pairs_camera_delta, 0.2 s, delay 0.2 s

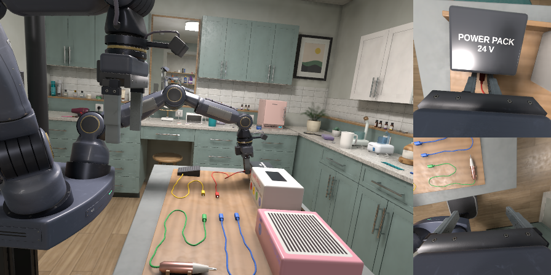R -142 -15 453, -8 98 19, -1 19 -98, 110. L 180 147 1154, 9 98 19, 4 19 -98, 24. Base. Camera 1249, 8 -98 -19

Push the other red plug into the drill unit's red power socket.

R: position x=+0 y=+0 z=+0 | L: position x=-9 y=-25 z=-11 rotation rx=-0.2 ry=+2.4 rz=+0.6 | base forward=+0 left=+0 turn_left=+0.0
